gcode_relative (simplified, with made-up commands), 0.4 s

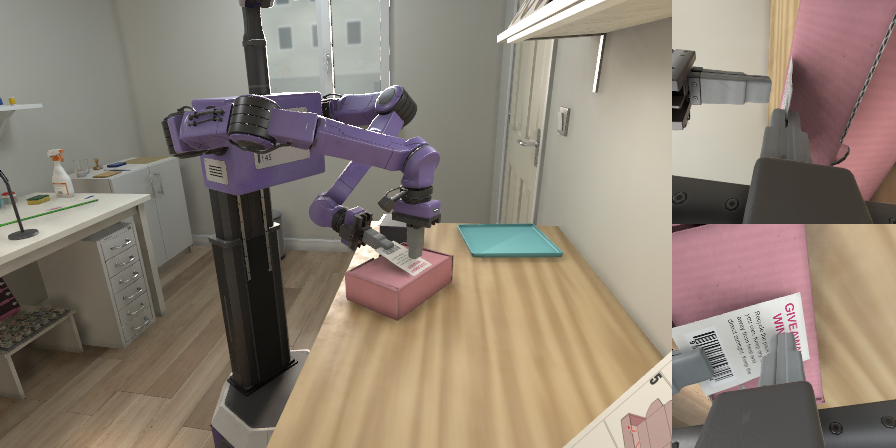R 567 -1 930, 0 0 -100, 100 0 0, 0. L 486 -1 923, 96 0 -27, -27 0 -96, 0. Base. Camera 1039 -734 1305, -66 68 -33, 73 69 -5

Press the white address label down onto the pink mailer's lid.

T1 G91 G1 X0.1 Y-0.3 Z-23.5
T2 G91 G1 X-3.4 Y0.5 Z-8.7 A0.0 B0.0 C0.0 S0.0
